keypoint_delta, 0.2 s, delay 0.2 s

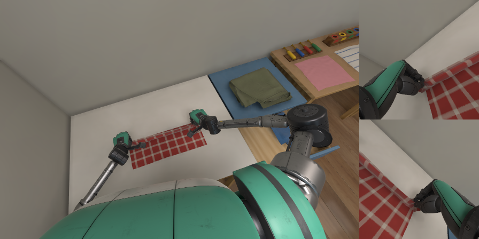R 7 827 471, -9 98 16, -46 -19 87, 0, tips 14 41 125, 22 52 126, 3 50 126, -13 47 122, -27 49 109. L -342 822 363, -7 98 18, 33 19 -93, 0, tips 17 -42 123, 22 -53 126, 3 -48 125, -12 -47 122, -28 -49 109. Base. Camera 1714, -8 86 51, 100 9 0

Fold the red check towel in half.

R514525461489496523489492522t507543475i496476488m501486493r500500500l500501500 L512525461492496523492492522t504464478i497526486m502511494l500500500 B500500500
